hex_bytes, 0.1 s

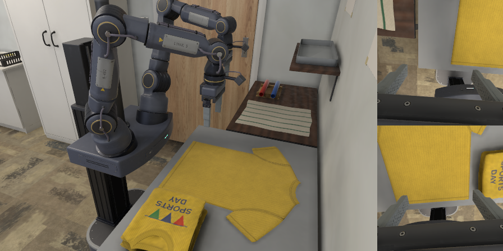R 82 411 815, 0 100 0, -39 0 -92, 110. L 147 380 1112, 0 100 0, -39 0 -92, 110. Base. Camera 693, 0 48 88, 100 1 0

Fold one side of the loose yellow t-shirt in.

7CB7C382E80080080000085680482F800800800000800800800
